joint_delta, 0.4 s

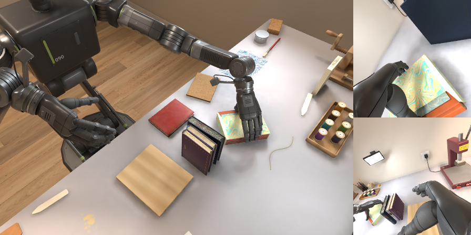R joints 73 43 -29 114 -117 79 -90, 542 -133 1122, 23 80 -55, 96 -29 -3, 96, tips 15 -12 123, 21 106 124, 4 106 125, -13 107 122, -28 104 102. L joints 81 20 -36 29 63 -65 -46, 742 284 848, 9 6 -99, -78 62 -4, 96, tips 15 33 109, 21 -121 114, 4 -112 123, -12 -117 115, -28 -108 99. Torso joints 212. Camera 936 -276 1608, -42 44 -80, 73 69 0

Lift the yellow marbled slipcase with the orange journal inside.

R501498498496499499498500 L458519526542525531486500t500493504i500499500m500504501r500500501
